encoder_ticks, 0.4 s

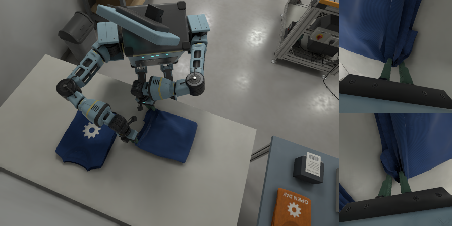R joints 111 47 -90 100 -97 65 -97, 566 -190 34, 20 28 -94, 47 81 34, 20. L joints 122 -10 -103 97 -94 97 77, 371 -67 35, 17 30 -94, -48 -80 -35, 20. Torso joints 365. Base. Camera 927 -90 1159, -41 10 -91, 16 99 4
3315,2586,1029,3189,948,2786,950,20,3433,1934,882,3156,973,3150,2919,20,365,0,0,2048

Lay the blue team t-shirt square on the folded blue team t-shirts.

3335,2588,1014,3193,952,2852,952,21,3415,1936,908,3156,975,3117,2921,20,365,0,0,2048
